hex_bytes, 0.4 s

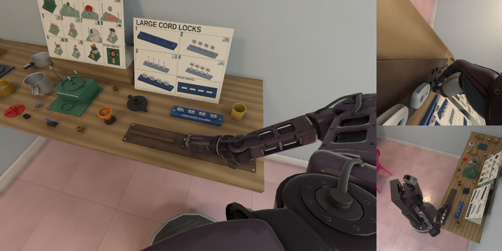R 16 527 305, -23 62 75, -96 0 -30, 0, tips 12 31 105, 14 46 105, 6 37 60, -8 34 54, -18 33 49. Base. Head -22 54. Camera 551, 0 81 58, 100 0 0

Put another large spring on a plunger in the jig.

7157E97B18567EF81CFFF800800800800800800800800800800800800800800800800800800800800
